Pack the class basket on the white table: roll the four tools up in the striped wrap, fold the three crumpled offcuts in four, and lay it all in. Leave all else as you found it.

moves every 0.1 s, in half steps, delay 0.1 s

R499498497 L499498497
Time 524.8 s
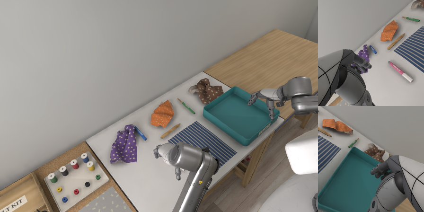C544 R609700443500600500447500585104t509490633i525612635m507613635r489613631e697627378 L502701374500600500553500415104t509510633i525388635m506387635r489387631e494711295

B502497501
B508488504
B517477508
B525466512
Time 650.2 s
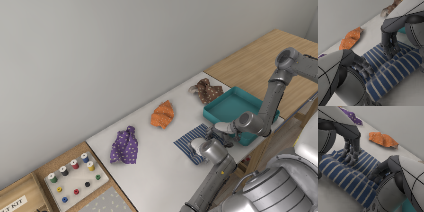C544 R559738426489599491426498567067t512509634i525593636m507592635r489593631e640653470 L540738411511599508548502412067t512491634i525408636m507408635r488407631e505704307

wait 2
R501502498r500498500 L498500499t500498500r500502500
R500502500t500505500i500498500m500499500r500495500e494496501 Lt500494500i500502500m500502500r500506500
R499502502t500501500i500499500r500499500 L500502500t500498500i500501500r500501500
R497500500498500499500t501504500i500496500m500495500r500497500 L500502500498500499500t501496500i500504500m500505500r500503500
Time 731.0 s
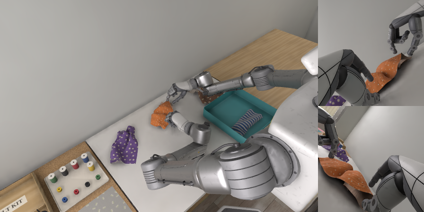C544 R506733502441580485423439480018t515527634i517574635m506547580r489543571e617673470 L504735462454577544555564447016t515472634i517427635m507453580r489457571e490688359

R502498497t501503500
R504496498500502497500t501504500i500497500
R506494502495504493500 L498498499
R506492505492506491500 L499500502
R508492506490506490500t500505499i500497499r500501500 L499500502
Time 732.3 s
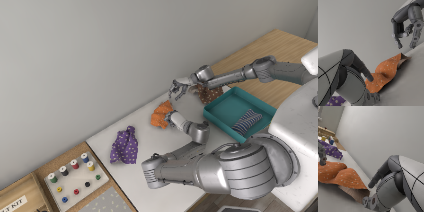C544 R510731506457586473410456505012t515531634i516571635m506546580r489544572e619664477 L502736464453577544555564447016t515472634i517427635m507453580r489457571e490688360

R502498507476516489500 L493498505
R499498507475518490500 L493498505
R501500506475518490500 L493498505
R501498506476518489500 L493498505
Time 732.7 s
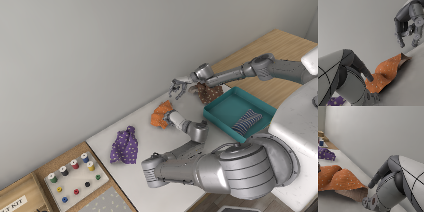C544 R510731508459583463409466523012t515531634i516571636m506546580r489544572e617662477 L501736465453577544555564447016t515472634i517427635m507453580r489457571e490688360

R501498506477518490500 L493498505
R501498506476518491500 L492498504
R499502504476520491500 L493498502
R498502503477520494500 L491498498e495492506
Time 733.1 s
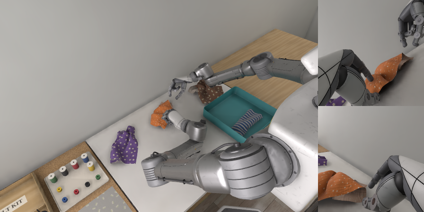C544 R510731510459578453411478540012t515530634i516571636m506546580r489544572e615661477 L499736467454577544555564447016t515472634i517427635m507453580r489457571e490687361

R496502502477522497500 L492498494
R496502499477522500500 L490498490t500501501
R494502498479524501500 L492498488
R492502497478524503500 L490498487
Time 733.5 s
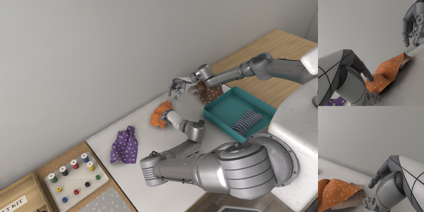C544 R509732511453570447419488557012t515530634i516571636m506546580r489544572e616662477 L497736466454577544555564447016t515472634i517427635m507453580r489457571e488686360

R494504498478524503500 L492498488t500501500
R495502496480520502500 L490498490
R495502496484518500500 L492498491
R497500498489514501500
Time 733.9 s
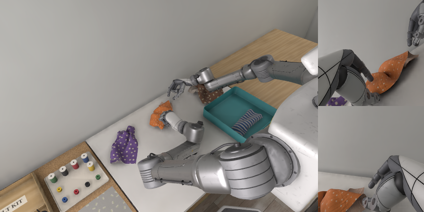C544 R507733511442561445430498572012t515530634i516571636m506546580r489544572e618665476 L495736464454577544555564447016t515472634i517427635m507453580r489457571e486686358

L498500496
R500498497499502502500 L498500496
hold
R501498496 L500498497
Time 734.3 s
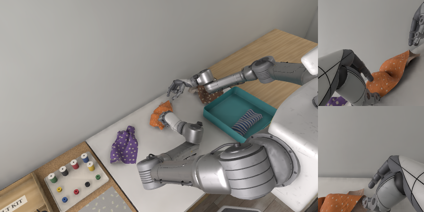C544 R506733511440559445432500574012t515530634i516571636m506546580r489544572e618666475 L495736463454577544555564447016t515472634i517427635m507453580r489457571e486686357

Ri500499500
hold
R500498497
R500500497
R497504498
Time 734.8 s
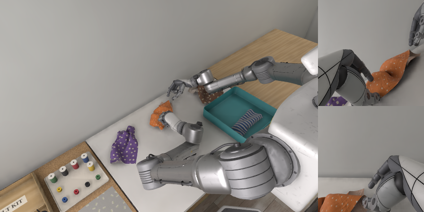C544 R506733511440559445432500574012t515530634i516571636m506546581r489544572e618666475 L495736463454577544555564447016t515472634i517427635m507453580r489457571e486686357

R494508498
R492510497
R492510497
R492508491
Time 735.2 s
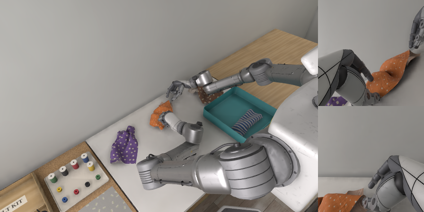C544 R504736511440558445432500574012t515530634i516571636m506546581r489544572e614668473 L495736463454577544555564447016t515472634i517427635m507453580r489457571e486686357

R490506490
R490504487
R490504487
R492502488
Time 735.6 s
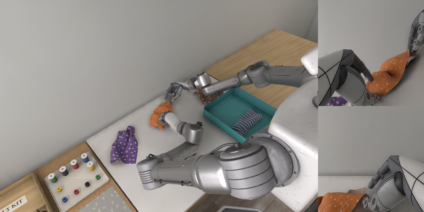C544 R502737509440559445432500574012t515530634i516571636m506546581r489544572e612669471 L495736463454577544555564447016t515472634i517427635m507453580r489457571e486686357

R491504485
R491502485
R493502489
R496500492
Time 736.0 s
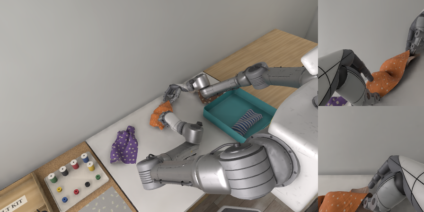C544 R500739507440559445432500574012t515530634i516571636m506546581r489544572e610670470 L495736463454577544555564447016t515472634i517427635m507453580r489457571e486686357

hold
hold
R501498496
hold
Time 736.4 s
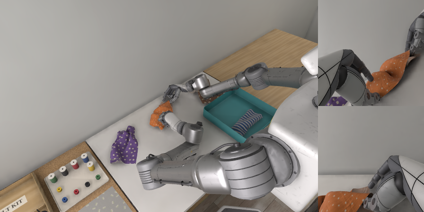C544 R499739507440559445432500574012t515530634i516571636m506546581r489544572e610671470 L495736463454577544555564447016t515472634i517427635m507453580r489457571e486686357

hold
hold
Lt500501500
R504496495
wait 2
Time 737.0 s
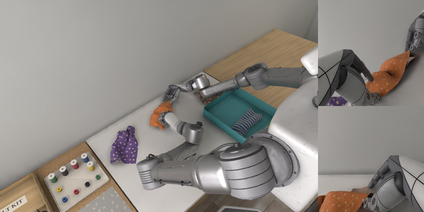C544 R499739507440559445432500574012t515530634i516571636m506546581r489544572e610670470 L495736463454577544555564447016t515472634i517427635m507453580r489457571e486686357

hold
Rt500503500i500496500
Rt501504500i501494500
Rt501504500
Rt501504500i501494500
